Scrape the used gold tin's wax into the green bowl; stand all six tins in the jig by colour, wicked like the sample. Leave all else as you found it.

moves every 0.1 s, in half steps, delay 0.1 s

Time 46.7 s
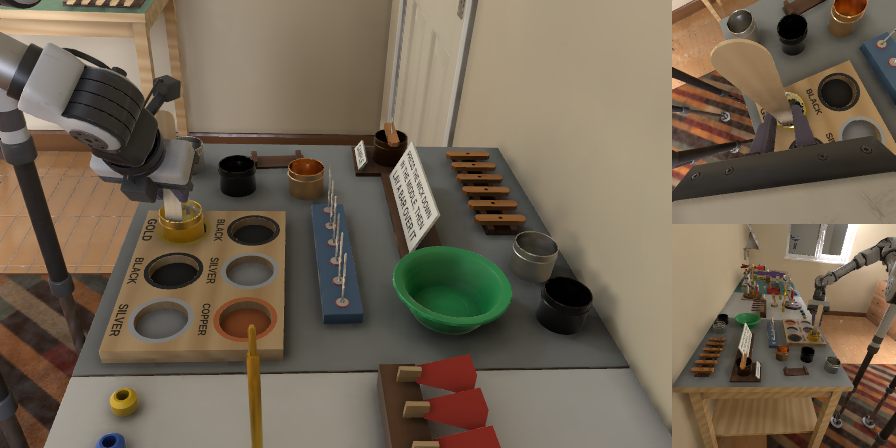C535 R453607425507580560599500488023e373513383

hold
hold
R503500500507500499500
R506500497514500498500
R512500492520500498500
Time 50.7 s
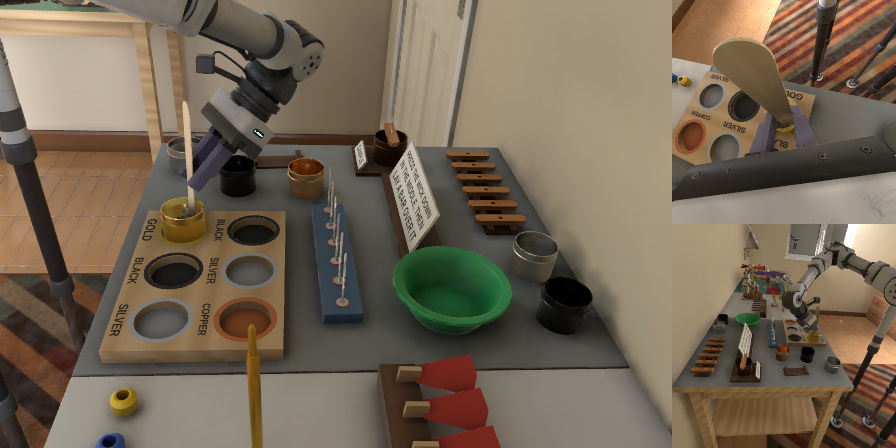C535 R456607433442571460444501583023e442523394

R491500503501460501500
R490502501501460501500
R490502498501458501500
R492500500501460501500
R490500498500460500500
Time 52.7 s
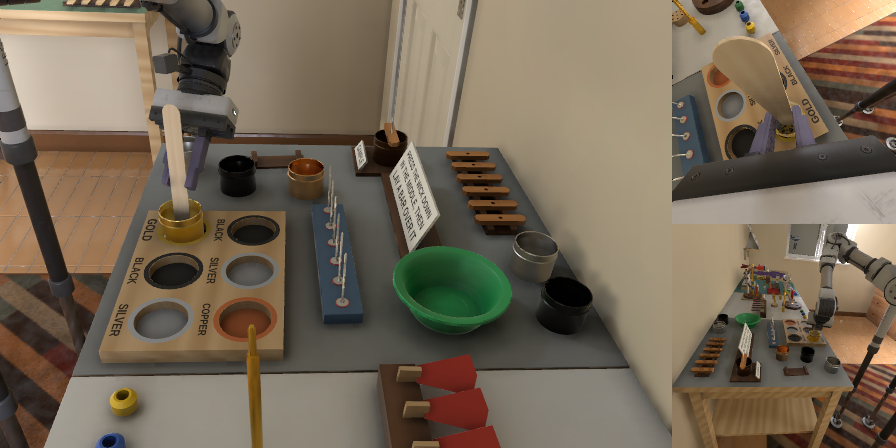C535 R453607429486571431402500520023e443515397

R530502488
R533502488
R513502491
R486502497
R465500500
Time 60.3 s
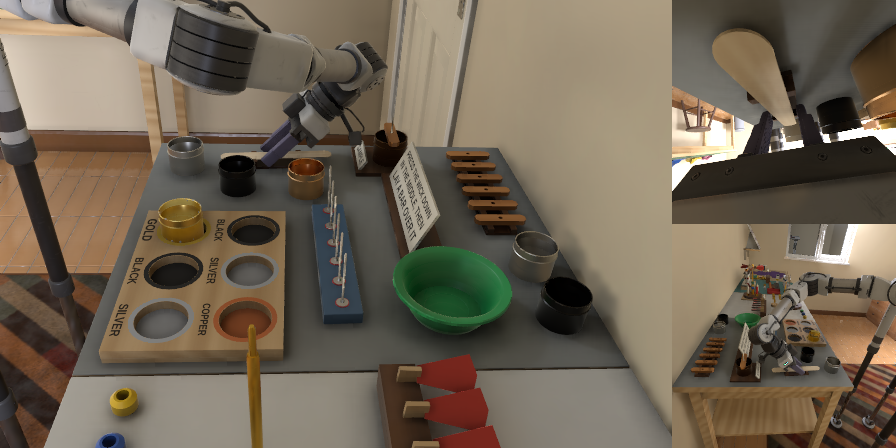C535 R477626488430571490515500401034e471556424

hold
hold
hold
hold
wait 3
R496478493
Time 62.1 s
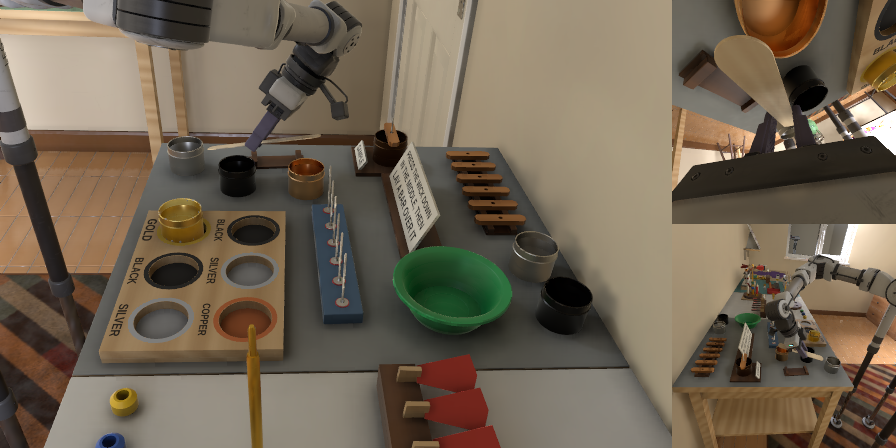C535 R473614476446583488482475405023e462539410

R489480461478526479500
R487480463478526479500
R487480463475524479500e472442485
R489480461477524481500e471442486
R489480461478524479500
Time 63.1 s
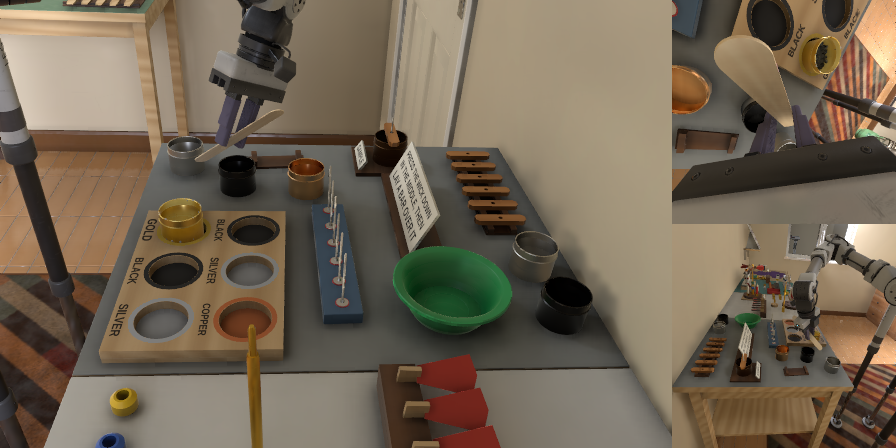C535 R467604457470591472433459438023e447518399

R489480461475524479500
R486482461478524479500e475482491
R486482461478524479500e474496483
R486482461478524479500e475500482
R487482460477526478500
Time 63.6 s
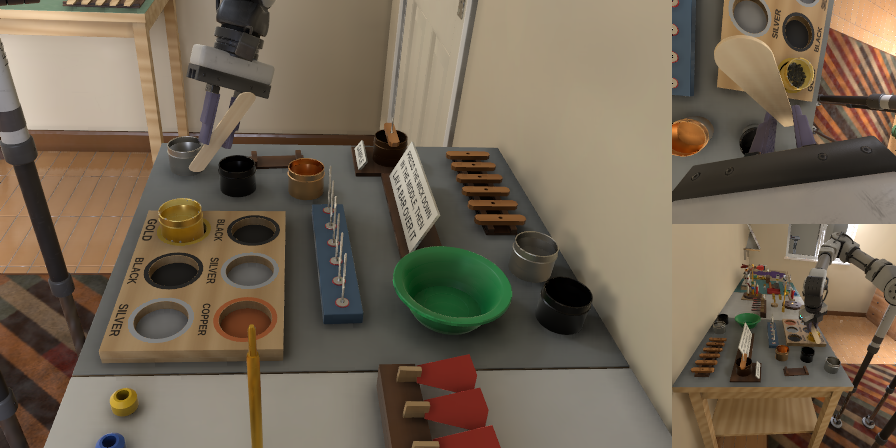C535 R463599447480589459415463462023e440515395

R487484463475526479500
R486484464477524481500
R489486464478524479500
R487486463478524479500e486494494
R484486463478526479500e485510487
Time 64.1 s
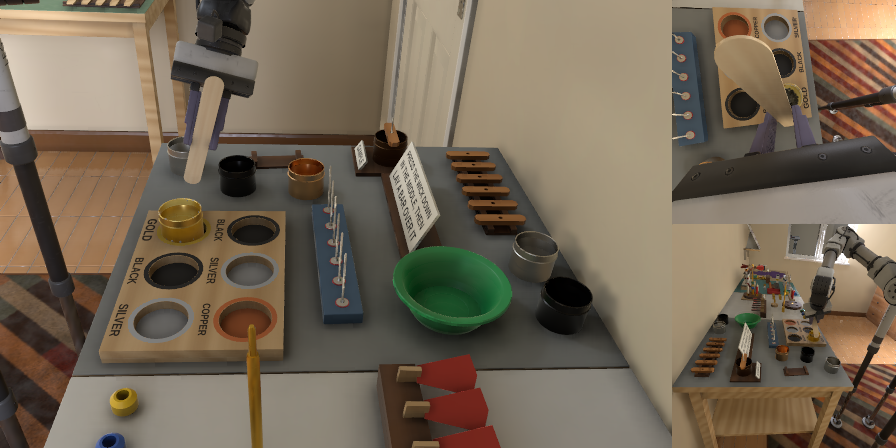C535 R460595437485583446404476489023e435509395

R483488461478526479500e483506488
R483488456477524478500e483490497
R483490456477524481500
R484492463481520482500
R488496473485516487500
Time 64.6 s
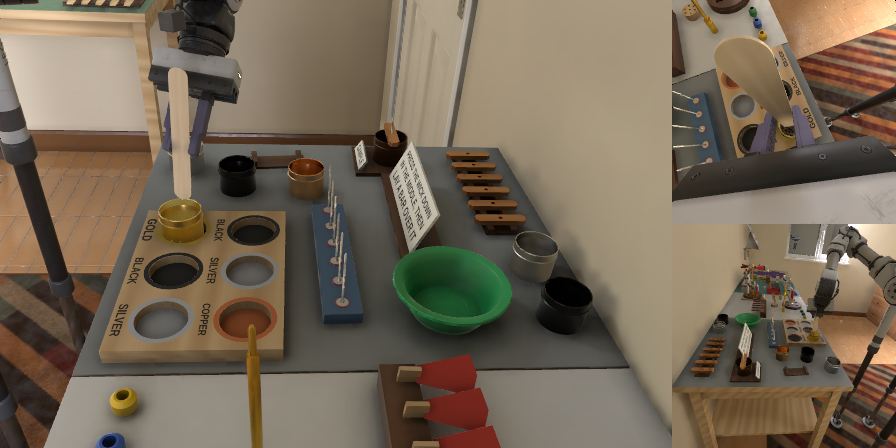C535 R456592427486574434401494514023e431508393

R493498487490510493500
hold
R500500500500500500500
hold
hold
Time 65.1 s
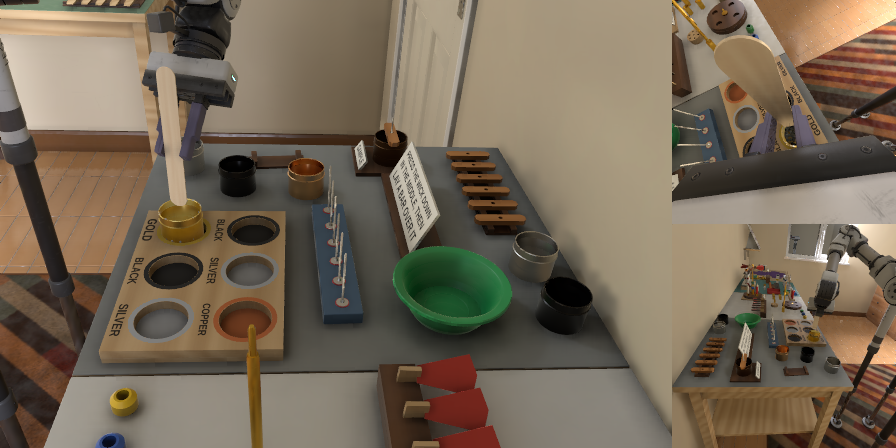C535 R455592424486570430402499520023e431507393

hold
R499522499499500501500
R500542497497500500500
R500550497497500500500
R500546497497500500500
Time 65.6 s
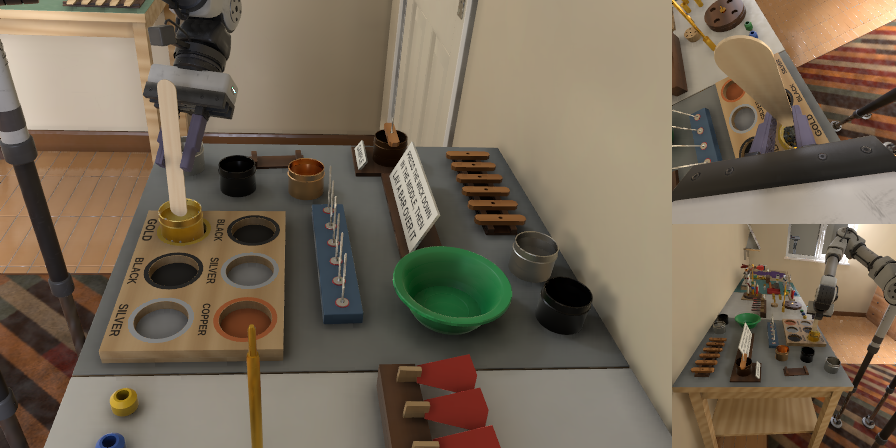C535 R455597424486570430402499520023e433509393

R502540496
R503534494
R507526496
R509518497
R509508497
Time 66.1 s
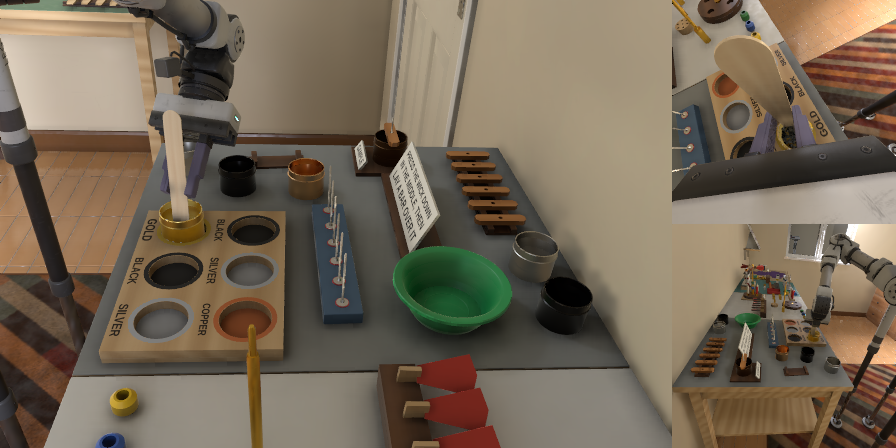C535 R455606423485569429402499520023e438516393

hold
hold
R501502499
hold
hold
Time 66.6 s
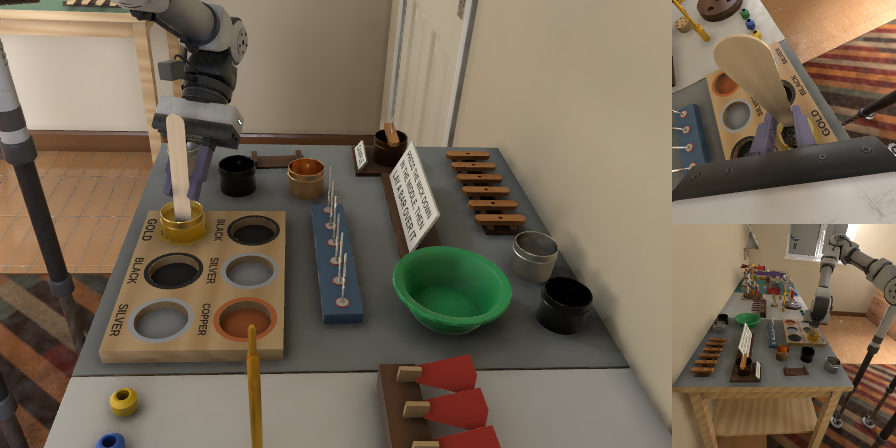C535 R456607423485569429402499520023e438517394

hold
hold
hold
hold
R497502500
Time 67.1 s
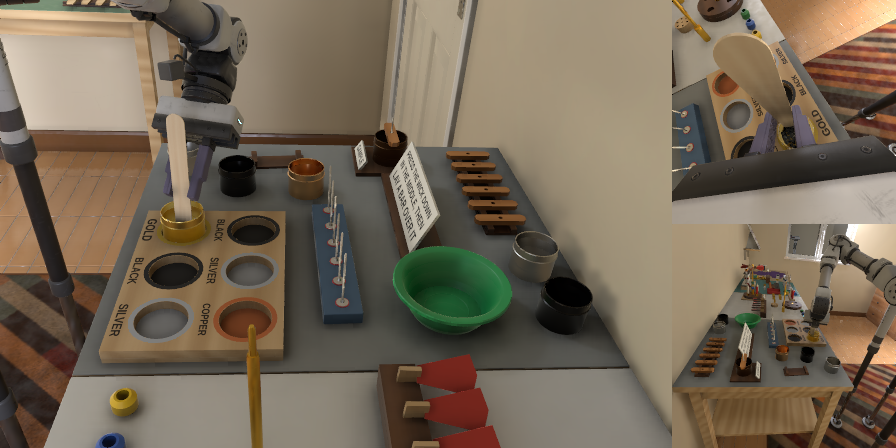C535 R456607423485569429402499520023e439517394

R491502503
R483502505
R477502508
R476502506
R481502506
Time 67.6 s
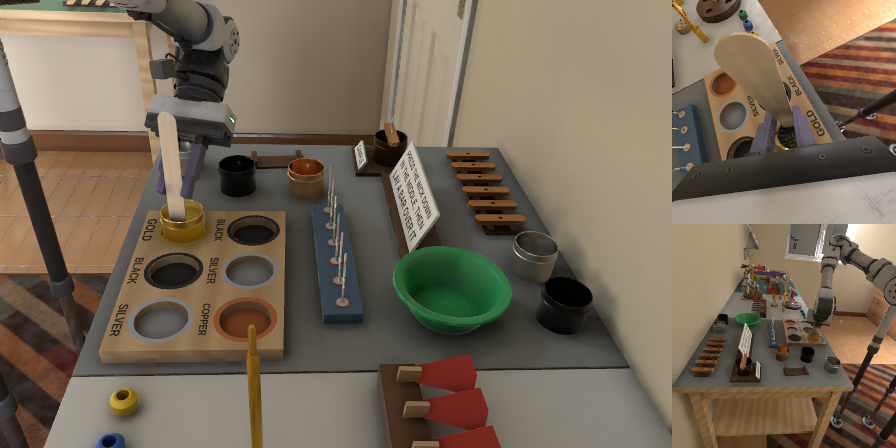C535 R453607424486569429402500519023e439517394

R494502503
R506502500
R517502498
R527502497
R527502497
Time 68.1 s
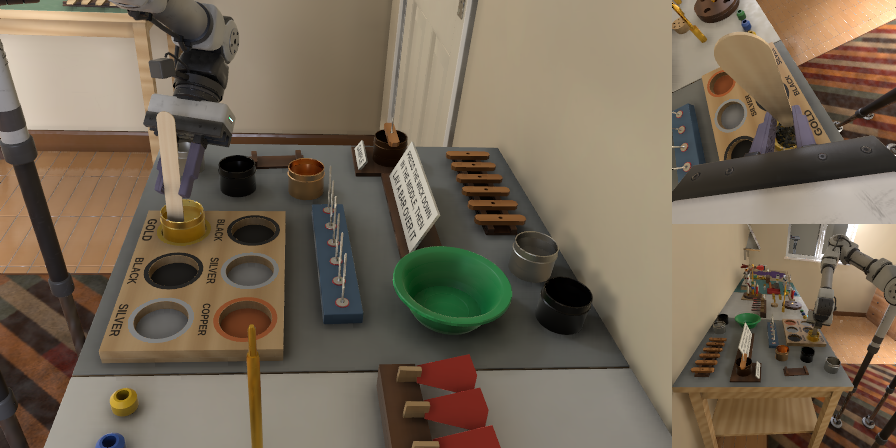C535 R454607424485569429402499520023e439517394

R520502498
R506502500
R494502503
R480502505
R470502509
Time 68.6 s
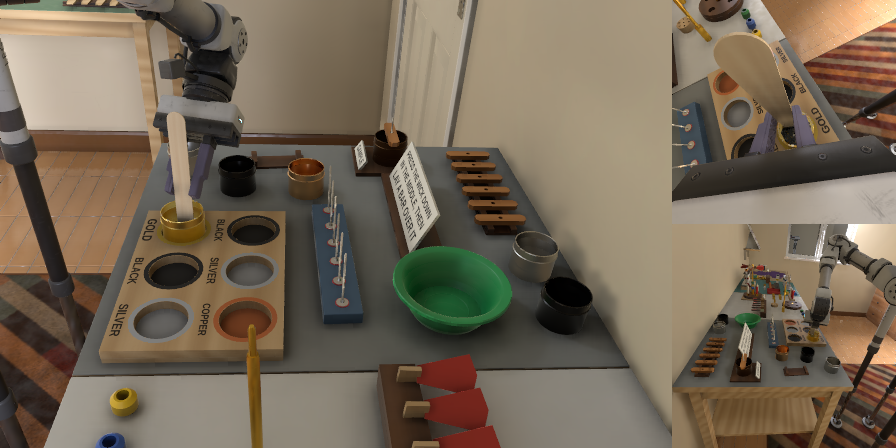C535 R456607424486569429402500519023e440517395

R471502507
R479502506
R494502503
R507502499
R521502497
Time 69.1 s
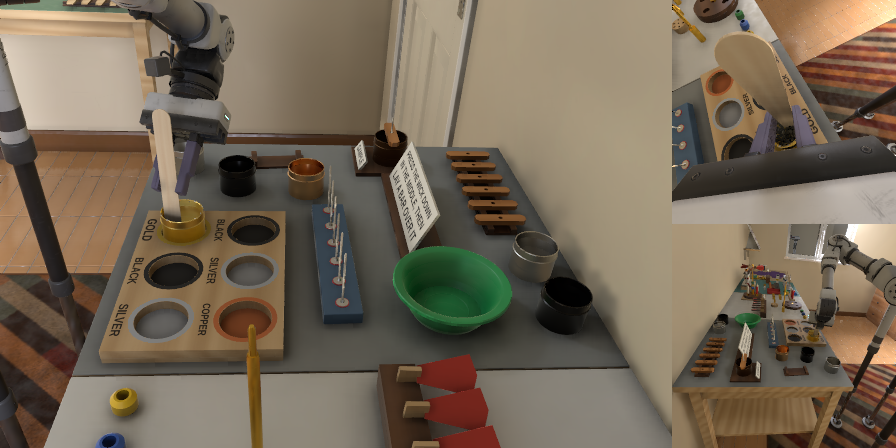C535 R452607425485569429402500520023e440517394

R531502496
R531502496
R523502498
R507502502
R493502504
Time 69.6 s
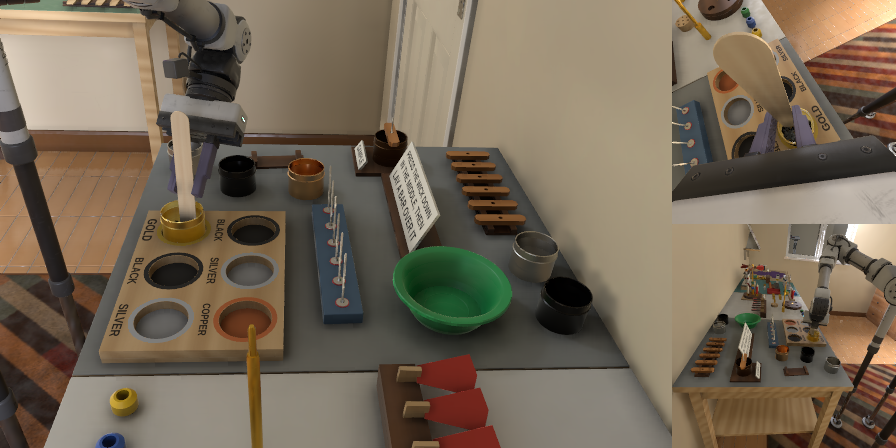C535 R457607425485569429402499520023e441517395

R477502508
R467502509
R469502507
R477502505
R494502503
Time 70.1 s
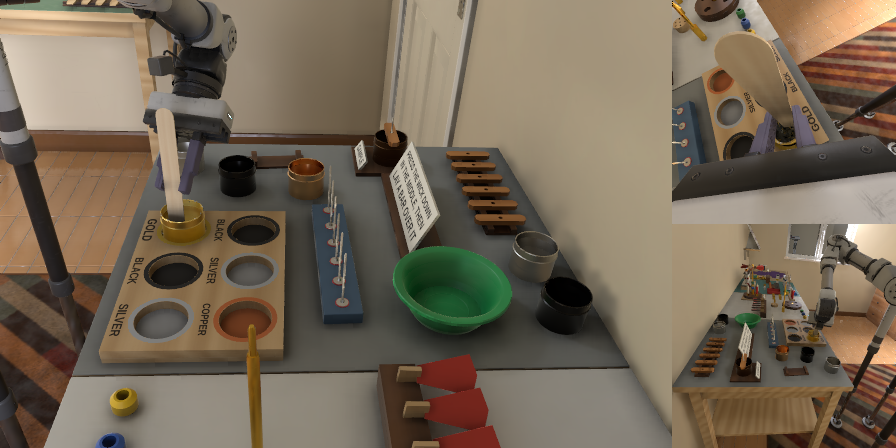C535 R452607426486569429402500519023e441517395

R508502500
R524502497
R534502496
R531502496
R523502498
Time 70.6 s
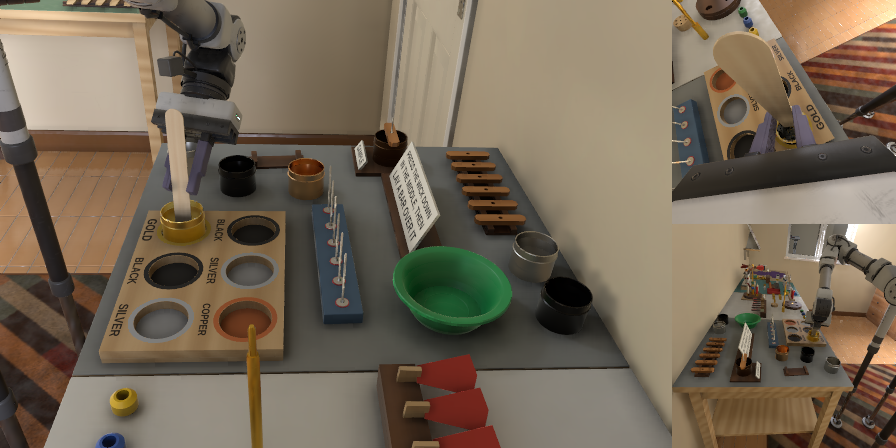C535 R456607426485569429402499520023e442517396

R508502500
R493502504
R476502506
R466502507
R469502507
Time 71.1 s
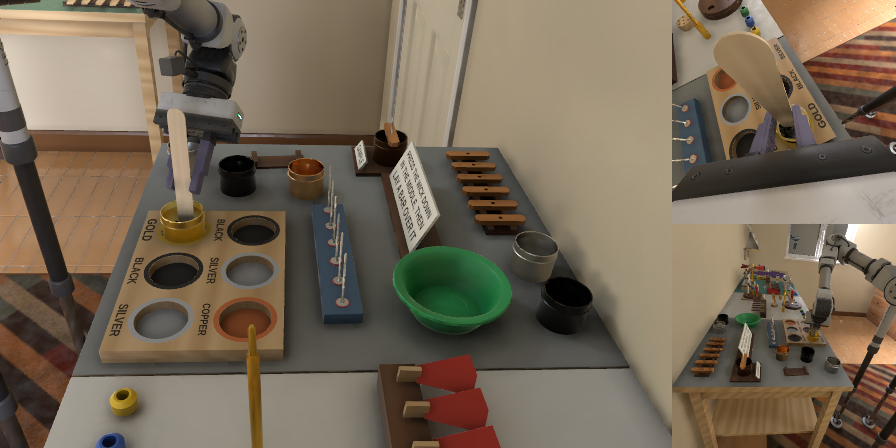C535 R455607427486569429402500519023e443517396

R476502506
R494502503
R508502500
R524502497
R534502496
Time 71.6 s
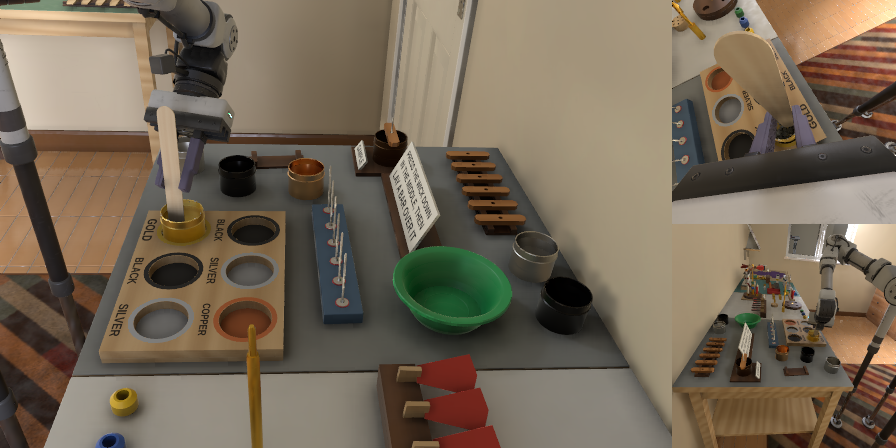C535 R452607428485569429402499520023e443517396

R534502496
R524502497
R506502500
R491502503
R477502508
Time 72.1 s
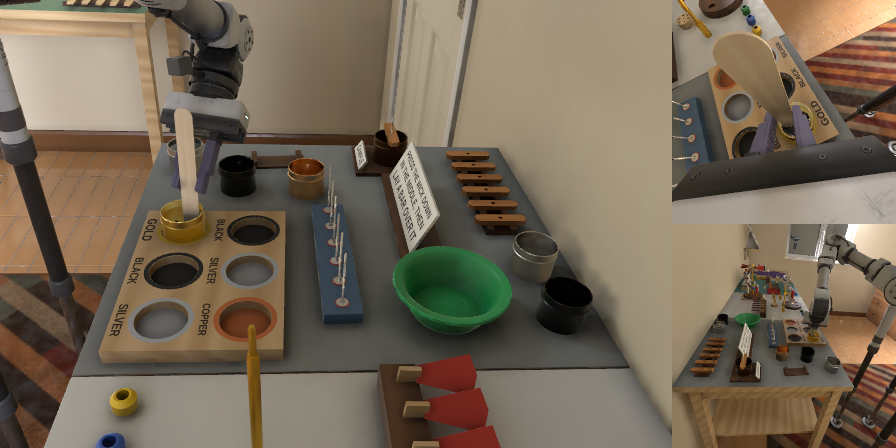C535 R457607427486569429402500520023e444517397

R469502507
R470502509
R479502506
R494502503
R510502499
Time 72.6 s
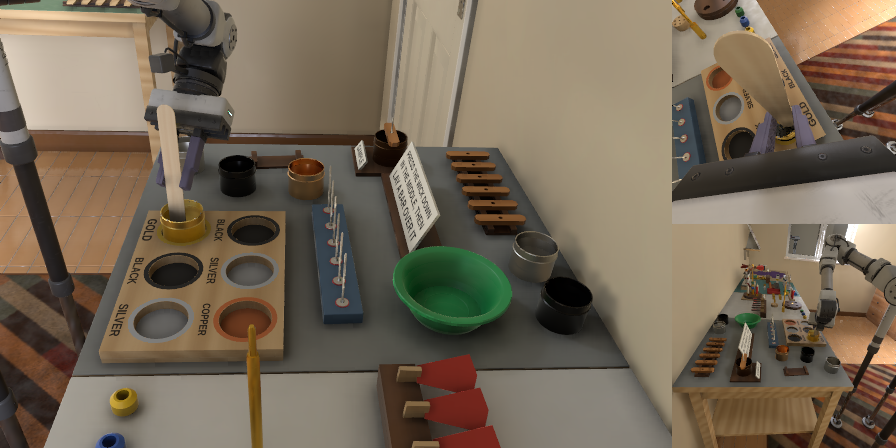C535 R452607429486569429402500519023e444517397

R524502497
R531502496
R527502497
R521502497
R513502499
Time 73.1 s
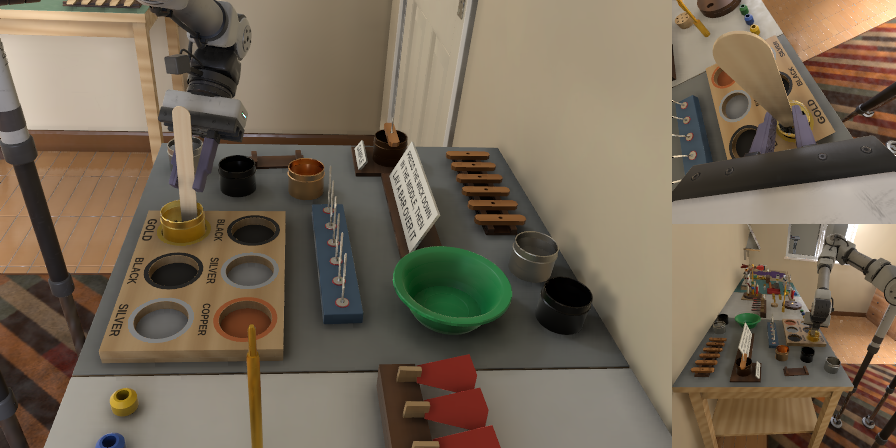C535 R457607428485569429402499520023e444517398

hold
hold
hold
hold
hold
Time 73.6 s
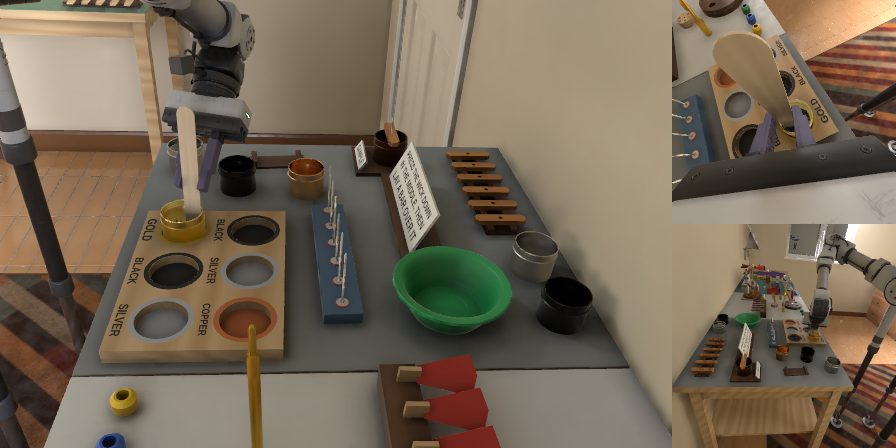C535 R458607428485569429402499520023e445517398

hold
hold
hold
hold
hold
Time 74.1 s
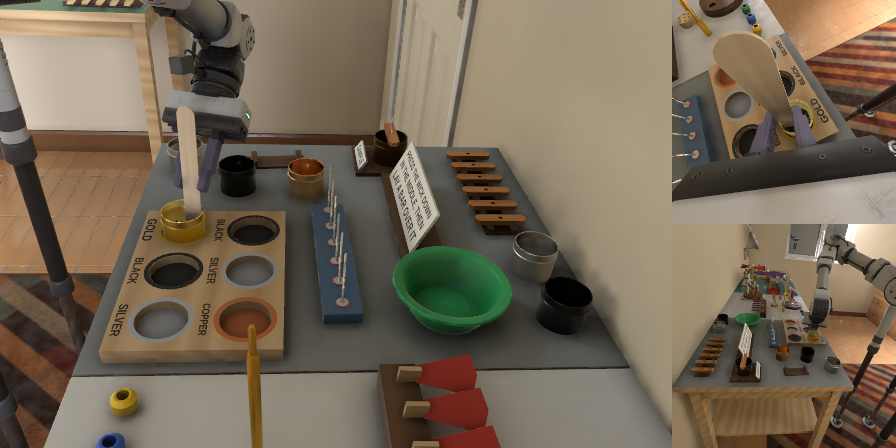C535 R458607428485569429402499520023e445517398

hold
hold
hold
hold
hold
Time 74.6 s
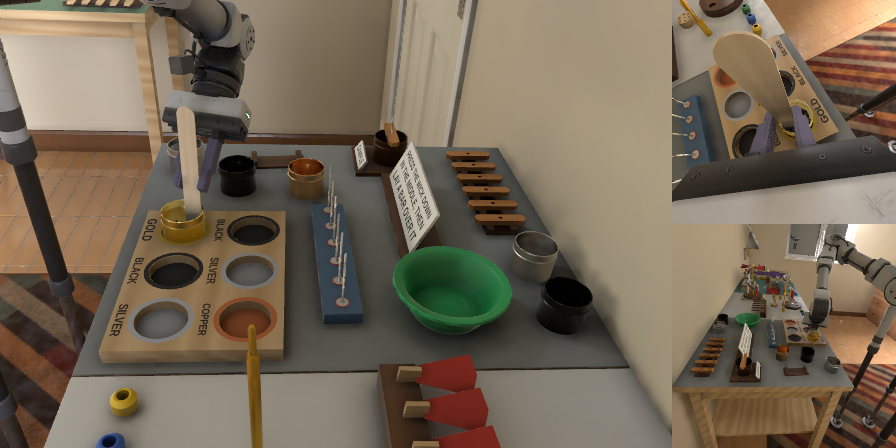C535 R458607428485569429402499520023e445517398

hold
hold
hold
hold
hold
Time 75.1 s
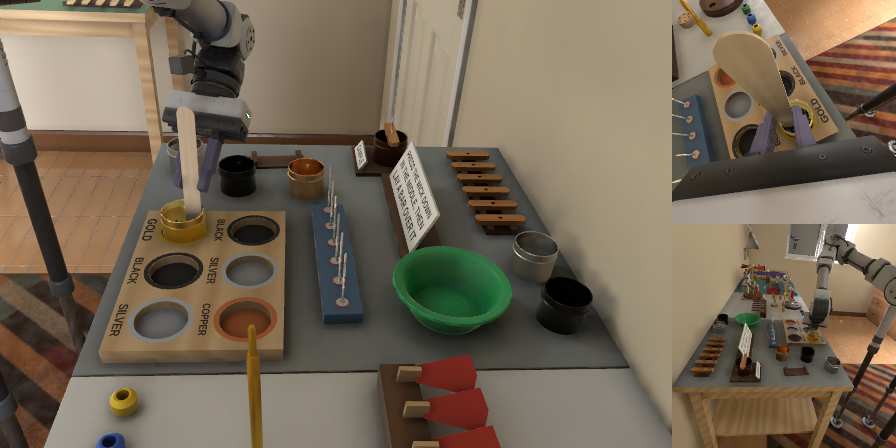C535 R458607428485569429402499520023e445517398

hold
hold
hold
hold
hold
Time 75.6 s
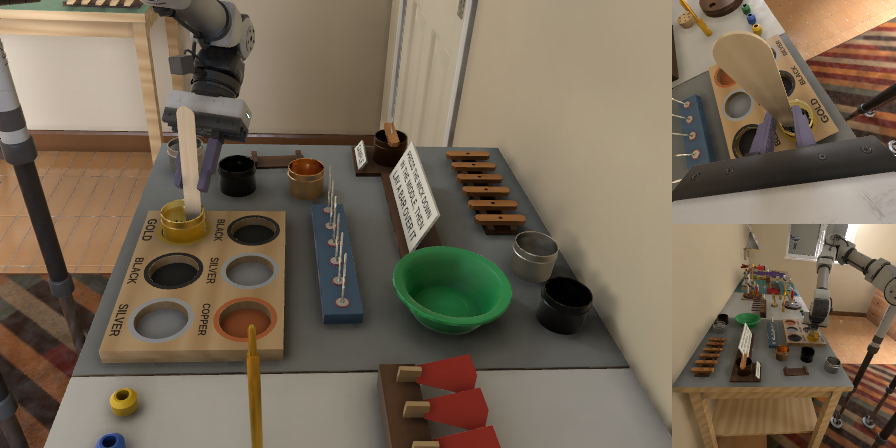C535 R458607428485569429402499520023e445517398

hold
hold
hold
hold
hold
